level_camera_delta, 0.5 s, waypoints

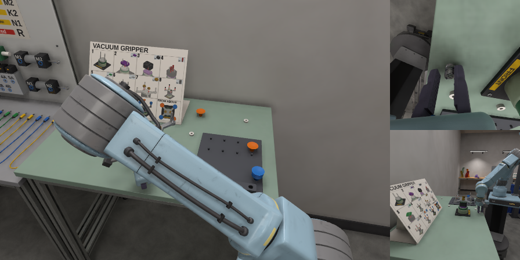R -158 629 539, 0 100 0, -32 0 95, 23. Base. Camera 651, 1 62 78, 100 -2 0

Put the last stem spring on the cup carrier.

R501502500500500500484
